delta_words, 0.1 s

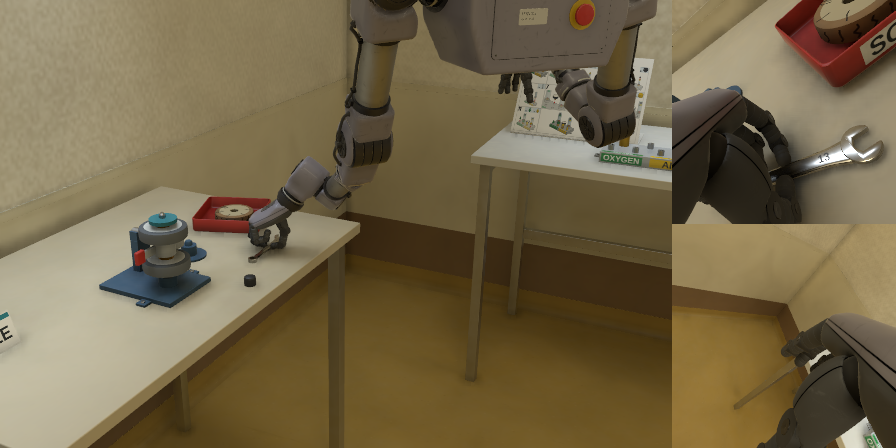R 450 412 1908, 0 100 0, -33 0 94, 96, tips 15 -12 123, 26 105 124, 5 106 125, -16 106 122, -40 102 103. L -164 739 1688, 0 100 0, 99 0 -14, 2, tips 16 -33 108, 22 -56 109, 5 -43 70, -11 -40 62, -27 -38 56. Base. Camera 737, 0 37 93, 100 0 0

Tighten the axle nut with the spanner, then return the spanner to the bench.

R right 0 L down 1 close 2t501496499i500504499m500500497r500500497l500500499 B500500500
